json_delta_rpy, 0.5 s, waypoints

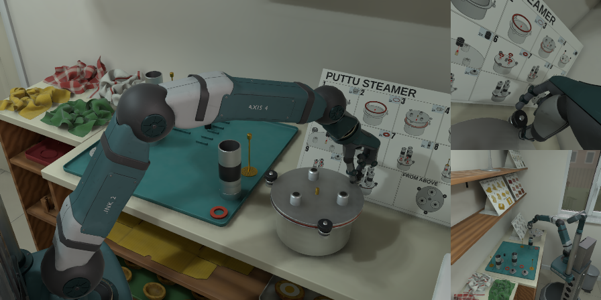R 700 -28 131, 0 0 -100, 100 -7 0, 10, tips 0 29 124, 29 64 125, 7 44 69. Base. Camera 60 -690 781, 35 75 -56, 90 -43 -2

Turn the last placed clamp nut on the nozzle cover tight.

{"arm": {"position": {"x": 0.0, "y": -0.3, "z": 0.0}, "rotation": {"roll": 0.0, "pitch": 0.0, "yaw": -0.1}, "grip": 0.18, "thumb": {"thumb_x": 14.3, "thumb_y": -5.2, "thumb_z": 0.1}, "index": {"index_x": -12.9, "index_y": 6.7, "index_z": 1.1}, "middle": {"middle_x": -1.0, "middle_y": -1.0, "middle_z": 4.0}}}
